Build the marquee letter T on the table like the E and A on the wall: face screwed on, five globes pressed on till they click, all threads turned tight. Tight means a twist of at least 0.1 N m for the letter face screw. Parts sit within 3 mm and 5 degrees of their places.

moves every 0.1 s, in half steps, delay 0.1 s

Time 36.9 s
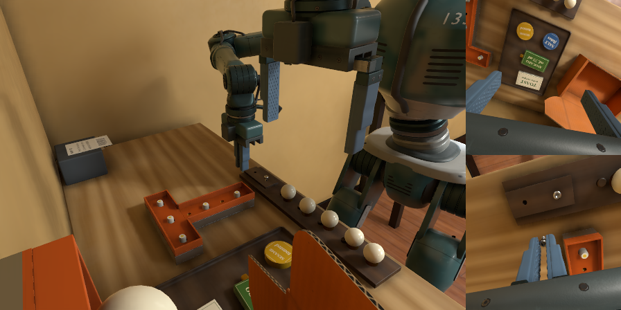C528 R499603417500600500551500414010e491544491 L517543337500600500562500421110e589501318

R424492416
R427494416
R428494418
R432496425
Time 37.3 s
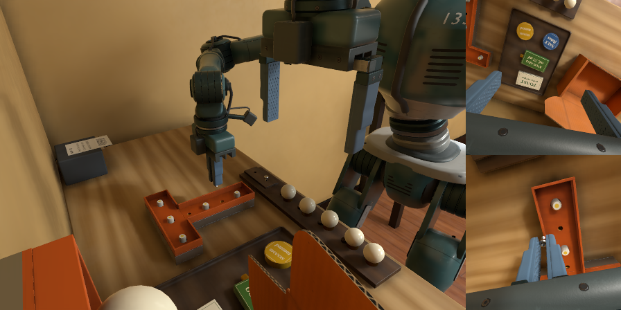C528 R485602401500600501551501414010e487545474 L517543337500600500562500421110e589501318

R444500439498500501500
R462506456
R478506476
hold
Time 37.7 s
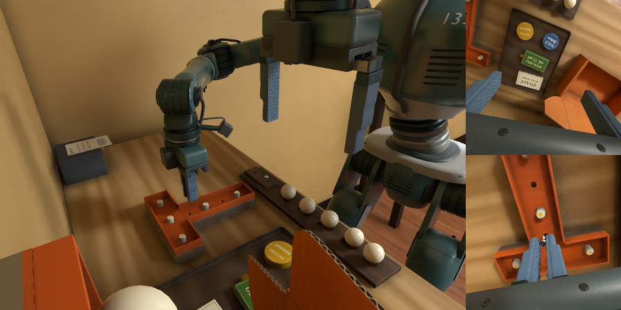C528 R472602386500600500551500414010e487545460 L517543337500600500562500421110e589501318

R497502499
R500502500
hold
R500510500
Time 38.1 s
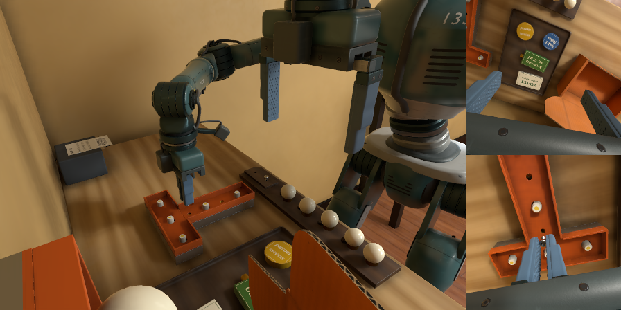C528 R471603385499600500551500414010e487546458 L517543337500600500562500421110e589501318

R497526499501500497500
R497534499
R498532501
R500524500
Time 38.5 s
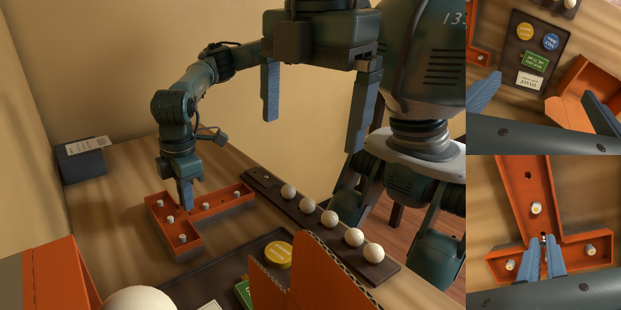C528 R470606385501600500551500414010e487547458 L518543337500600500562500421110e589501318

R499520498
R499516498
hold
hold
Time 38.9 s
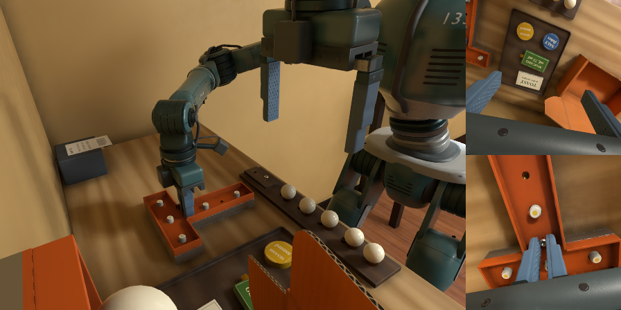C528 R470611385500600500551500414010e487549457 L518543337500600500562500421110e589501318

hold
R500506500500544500500
R500504500500588500500
R500504500500610500500
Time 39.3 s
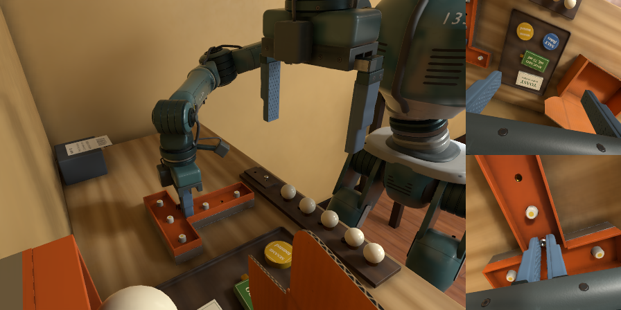C528 R470611385501600500533500406010e488549457 L518543337500600500562500421110e589501318

R500504500500612500500
R501504497501612502500
R501504497501612502500
R501504497500612500500
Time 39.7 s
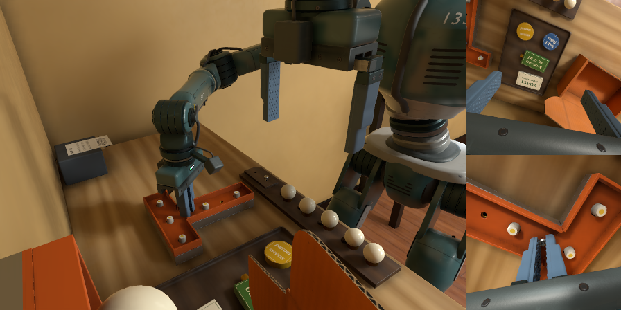C528 R470611385500600500465501406010e488551458 L518543337500600500562500421110e589501318

R500504500498612501500
R499504498498610501500
R499504498500612500500
R499504498500612500500
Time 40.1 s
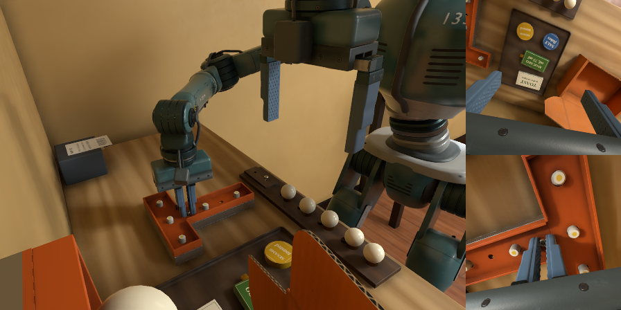C528 R470611385500600500405501469010e488553458 L518543337500600500562500421110e589501318

R499504498500612500500
R499504498501612502500
R498506501501612502500
R498504501500612500500
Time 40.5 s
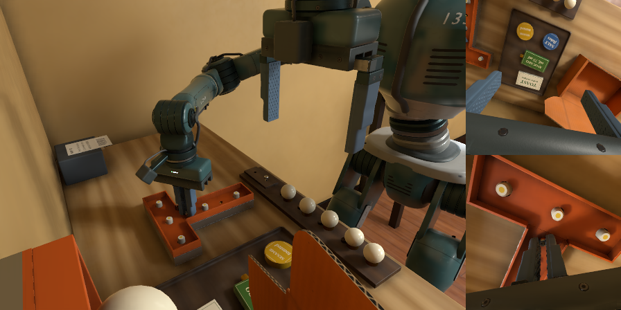C528 R471611385501600500411500546010e489555457 L518543337500600500562500421110e589501318

R498504501500612500500
R498504501501612502500
R498504501501612502500
R497504502501612502500
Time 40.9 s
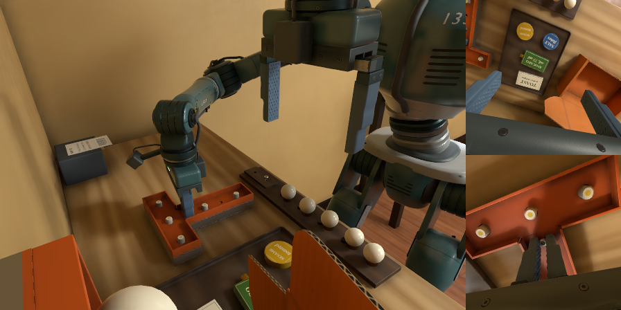C528 R471611384501600500461500592010e490557457 L518543337500600500562500421110e589501318

R497504502500614500500
R498504504500614500500
R498506504502612499500
R499506503502612499500
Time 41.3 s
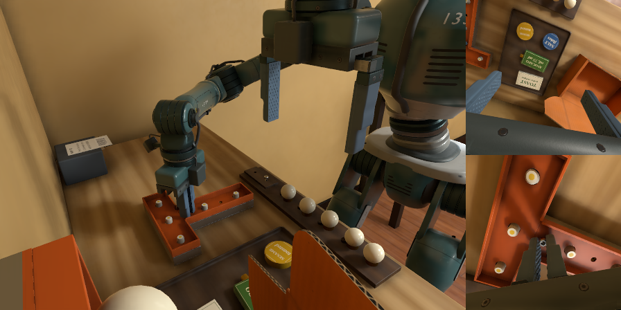C528 R470611384500600499548500588010e491560457 L518543337500600500562500421110e589501318

R499504503503614501500
R500504504503612501500
R500502504502604499500
R500502504500568500500
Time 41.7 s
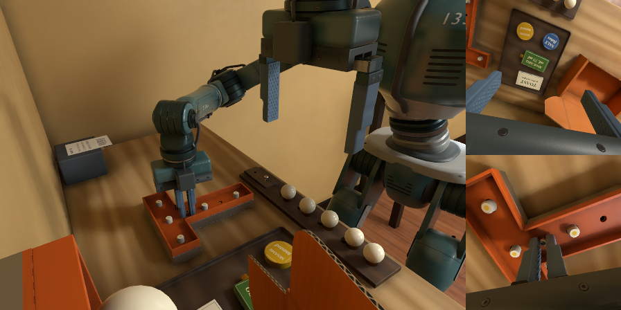C528 R470611384500600500596500527010e492563456 L517543337500600500562500421110e589501318

R499502503500528500500
hold
hold
R501502502502500499510
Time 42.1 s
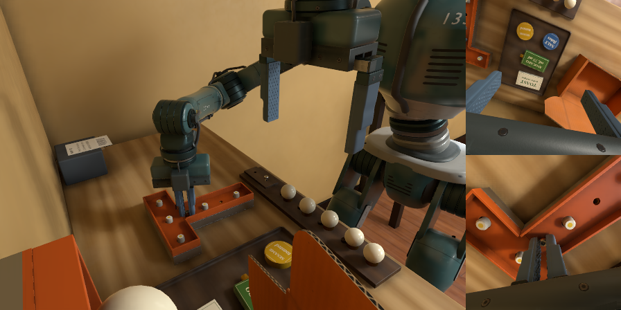C528 R470611384500600500600500507010e493564456 L518543337500600500562500421110e589501318

R501502502502500499508
R500500500
hold
R500498500500492500500
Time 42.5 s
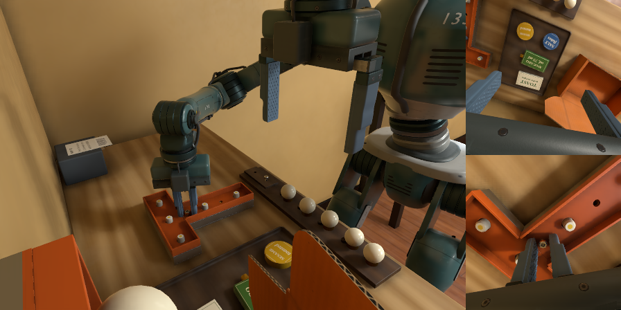C528 R470611385500600500600500507018e493564456 L517543337500600500562500421110e589501318

R500498500500454500500
R500500500500414500500
R498500501500392500500
R499500503500386500500
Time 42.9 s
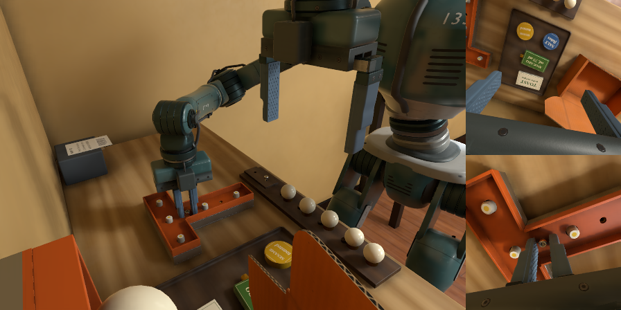C528 R470611385500600501589500546018e492563456 L517543337500600500562500421110e589501318

R501500502499386498500
R500500500499388498500
R499498498500388500500
R500500500500388500500
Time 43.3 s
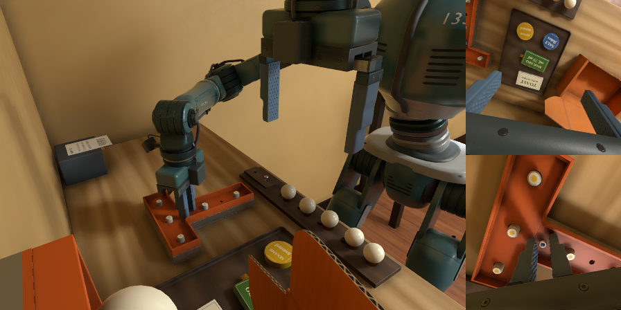C528 R470611385500600500536500593018e491559457 L517543337500600500562500421110e589501318

R500500500500386500500
R500500500499388498500
R500500500499388498500
R500500500500386500500
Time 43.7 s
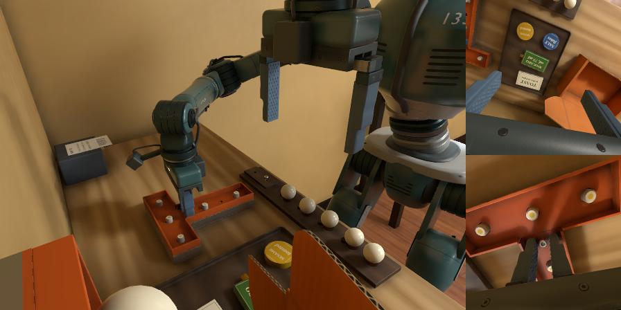C528 R470611385501600500449500586018e490556457 L517543337500600500562500421110e589501318

R500500500500386500500
R500500500500386500500
R500500500500388500500
R500500500499388498500
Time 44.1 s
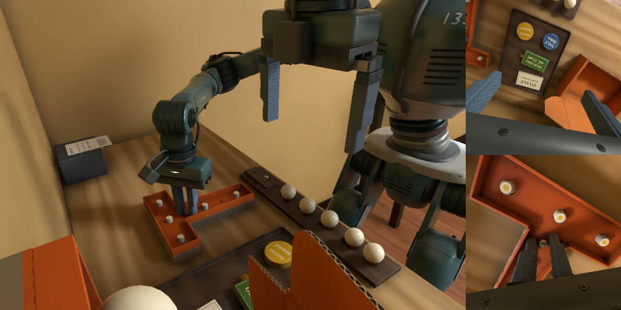C528 R470611385500600501402500520018e489554458 L517543337500600500562500421110e589501318

R500500500499388498500
R500500500500388500500
R500500500500386500500
R500500500500386500500
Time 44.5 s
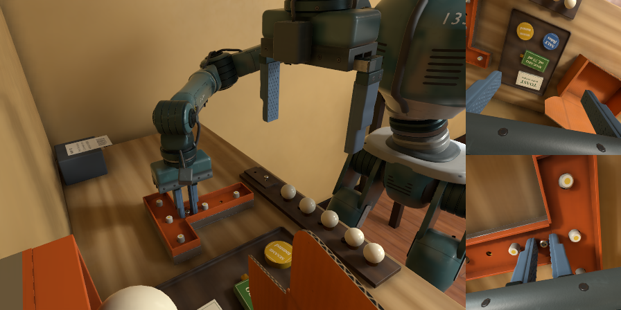C528 R470611385500600500412500452018e488552458 L517543337500600500562500421110e589501318

R500500500500386500500
R500500500502388499500
R500500500501388497500
R500500500499388498500
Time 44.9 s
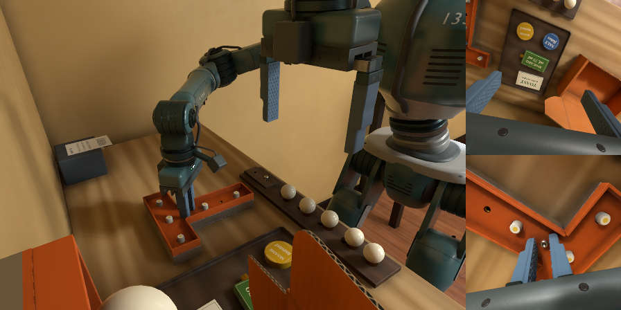C528 R470611385500600501485501401018e488550458 L517543337500600500562500421110e589501318

R500500500499386498500
R500500500500386500500
R500500500500386500500
R500498500500394500500
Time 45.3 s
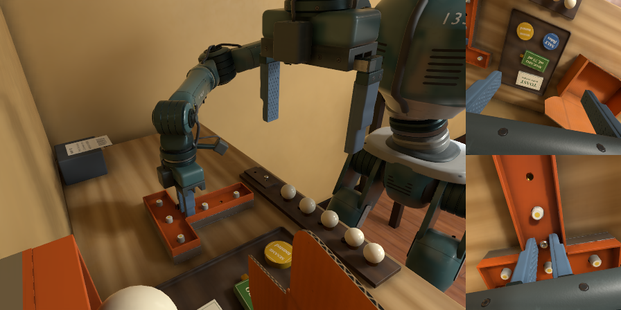C528 R470611385500600501562500422018e487548458 L517543337500600500562500421110e589501318

R500500500500432500500
hold
hold
hold
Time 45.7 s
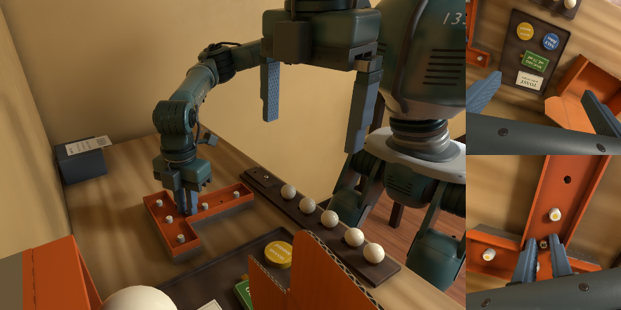C528 R470611385500600501588500452018e487547458 L517543337500600500562500421110e589501318

R500500500500500500482
hold
hold
hold
R500500500500524500500
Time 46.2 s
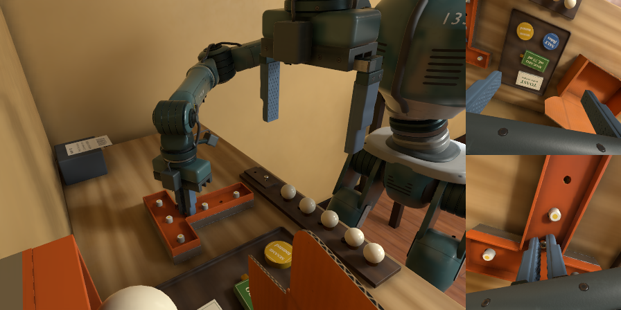C528 R470611385500600501588500453010e487547458 L517543337500600500562500421110e589501318

R500500500500568500500
R500500500500600500500
R500500500500612500500
R500502500500614500500
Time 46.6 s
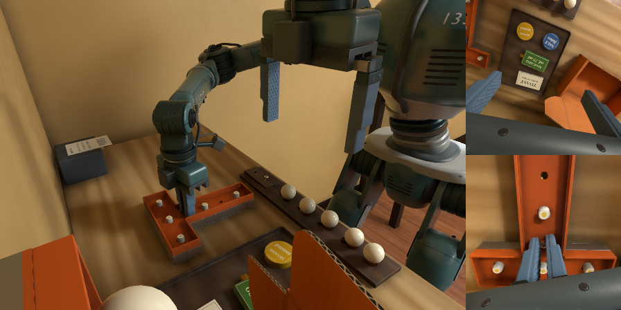C528 R470611385500600500562500421009e487548458 L517543337500600500562500421110e589501318

R500502500501614502500
R498502501501612502500
R498502501500612500500
R498502501500614500500
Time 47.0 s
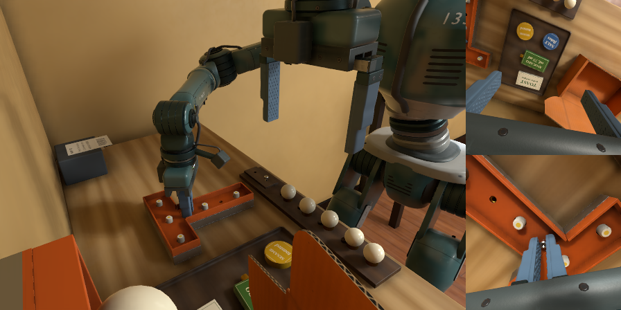C528 R470611385500600500485500401009e488550458 L518543337500600500562500421110e589501318

R498502501501612502500
R499502503501614502500
R499502503501614502500
R501502502500614500500
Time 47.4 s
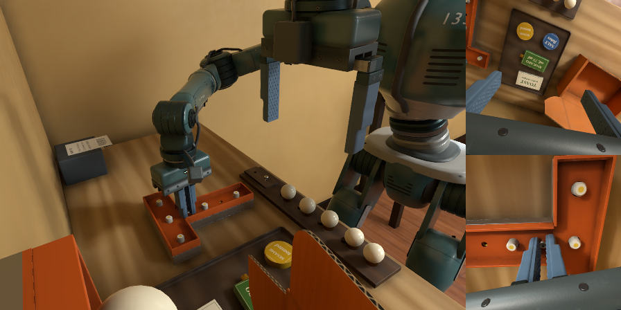C528 R470611385500600500418500443009e488551458 L518543337500600500562500421110e589501318

R500502500500612500500
R500502500500612500500
R500502500500614500500
R501502502501614502500
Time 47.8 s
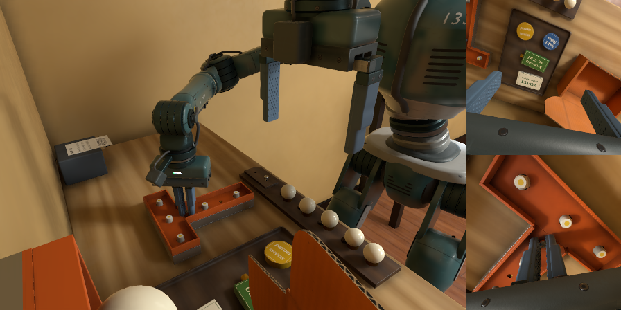C528 R470611385500600500402500521009e489553458 L517543337500600500562500421110e589501318

R503502501501612502500
R503502501502612499500
R502502499500612500500e507520496
R502502499500614500500
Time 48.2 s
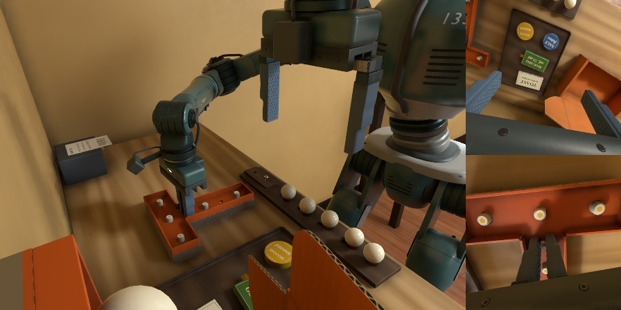C528 R470611385500600500448500586009e489556458 L517543337500600500562500421110e589501318

R502502499500614500500
R502502499500612500500
R502502499500612500500
R502502499500614500500
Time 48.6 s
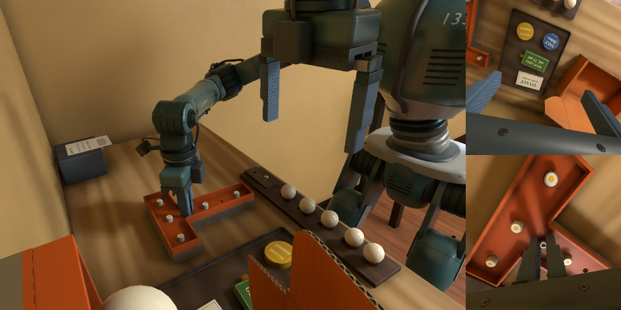C528 R470611385500600500527500596009e491559457 L517543337500600500562500421110e589501318

R501502497500614500500
R501500497500612500500
R501500497500612500500
R501500497500588500500
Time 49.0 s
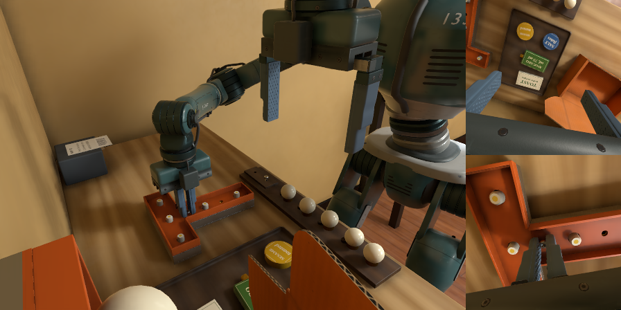C528 R470611385500600500589499546009e492562457 L518543337500600500562500421110e589501318

R501500497500544500500
hold
R499500498500502500500
hold
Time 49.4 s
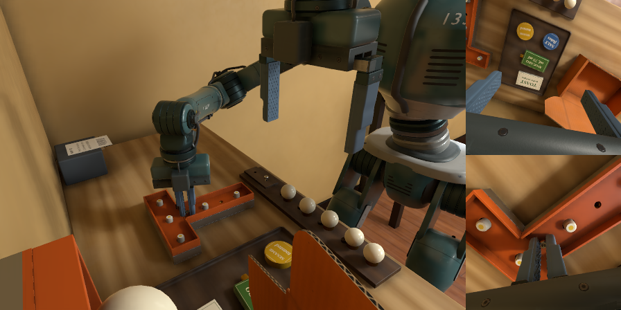C528 R470611385501600500600499508009e493564456 L517543337500600500562500421110e589501318

hold
R500500500500500500510
R500500500500500500508
R500500500
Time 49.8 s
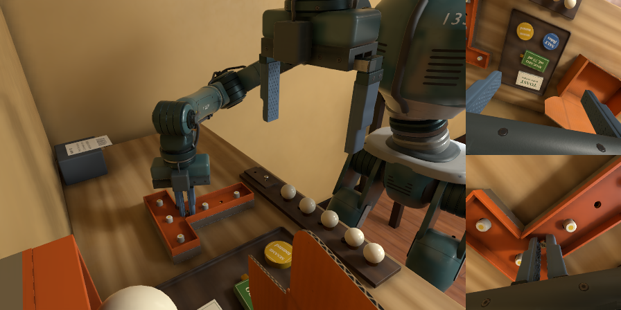C528 R470611385500600501600499507014e493564456 L517543337500600500562500421110e589501318

hold
R500500500500474500500
R500498500500432500500
R499498498498400501500
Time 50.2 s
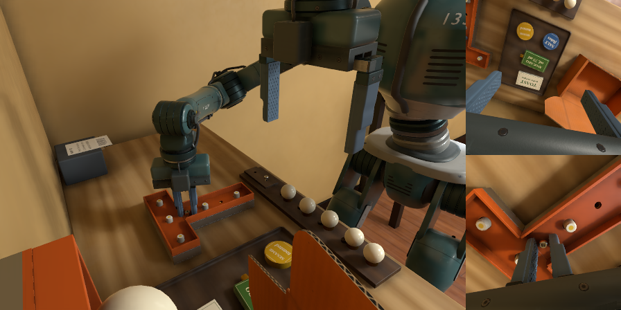C528 R470611385500600501599499514017e493564456 L517543337500600500562500421110e589501318

R499498498498388501500
R502500499500388500500
R500500500500388500500
R500500500500388500500
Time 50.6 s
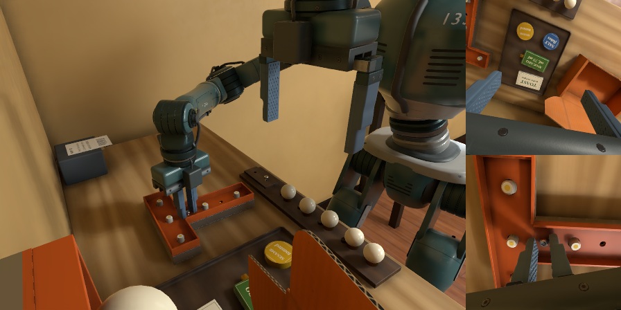C528 R470611385500600500562500578017e491560457 L517543337500600500562500421110e589501318

R500500500500386500500
R500500500500386500500
R500500500500388500500
R500500500500386500500
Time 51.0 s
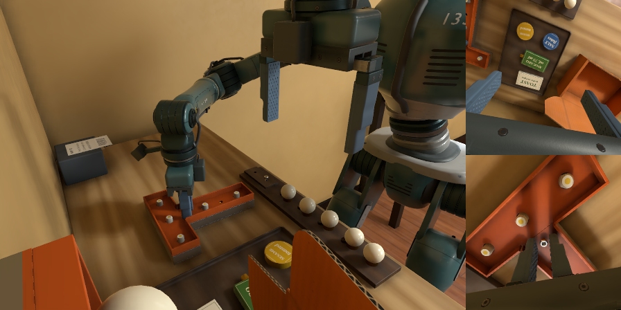C528 R470611385500600500486500599017e490557458 L517543337500600500562500421110e589501318

R500498500500388500500
R500500500500388500500
R500500500500386500500
R500500500500386500500
